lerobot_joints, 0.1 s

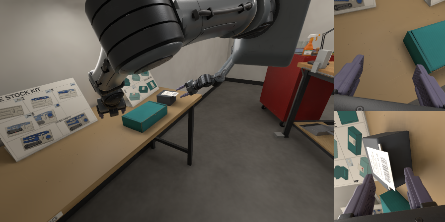R joints 37 54 -99 113 44 -44 -36, 479 -201 92, 86 12 -50, -49 -7 -87, 48. L joints 72 83 -99 112 -20 -5 -102, 511 363 186, 61 -37 -71, -51 -86 0, 80. Torso joints 494. Base. Camera -49 747 509, 50 -73 -46, -84 -55 -4
{"right_j1.pos": 37.5, "right_j2.pos": 54.2, "right_j3.pos": -98.7, "right_j4.pos": 113.2, "right_j5.pos": 44.0, "right_j6.pos": -44.4, "right_j7.pos": -36.4, "right_grip.pos": 51, "left_j1.pos": 71.8, "left_j2.pos": 83.3, "left_j3.pos": -99.0, "left_j4.pos": 111.6, "left_j5.pos": -20.2, "left_j6.pos": -4.6, "left_j7.pos": -101.7, "left_grip.pos": 85, "t1.pos": 493.9, "forward.pos": 0.0, "left.pos": 0.0, "turn_left.pos": 0.0}

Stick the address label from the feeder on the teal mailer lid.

{"right_j1.pos": 38.6, "right_j2.pos": 53.3, "right_j3.pos": -97.2, "right_j4.pos": 111.3, "right_j5.pos": 40.1, "right_j6.pos": -44.6, "right_j7.pos": -33.6, "right_grip.pos": 51, "left_j1.pos": 71.9, "left_j2.pos": 83.2, "left_j3.pos": -98.9, "left_j4.pos": 111.5, "left_j5.pos": -20.4, "left_j6.pos": -4.6, "left_j7.pos": -101.6, "left_grip.pos": 85, "t1.pos": 493.9, "forward.pos": 0.1, "left.pos": 0.0, "turn_left.pos": 0.0}
